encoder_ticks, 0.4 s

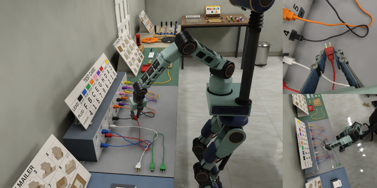R joints -45 48 -30 102 -6 30 89, 551 93 80, 23 -36 -91, -85 -53 0, 26. Torso joints 387. Base. Camera 260 1380 968, 16 -86 -48, -99 -15 -7
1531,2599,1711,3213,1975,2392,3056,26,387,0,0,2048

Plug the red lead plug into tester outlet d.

1653,2515,1821,3265,1849,2238,2757,0,387,0,0,2048
